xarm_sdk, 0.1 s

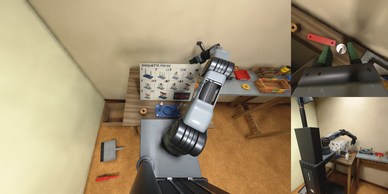R 680 -236 980, 45 34 -83, 61 -79 1, 44. Base. Head 0 62. Camera 5 166 1593, 47 0 -88, 0 -100 0
arm.set_servo_cartesian([680.3, -236.1, 979.8, 179.6, -34.1, 37.9])
arm.set_gripper_position(401)
base.move(0.0, 0.0, 0.0)
head.move(0.0, 61.9)

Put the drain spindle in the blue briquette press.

arm.set_servo_cartesian([672.0, -235.0, 955.0, 179.7, -34.1, 37.8])
base.move(-0.1, 0.0, 0.0)
head.move(-0.1, 61.8)
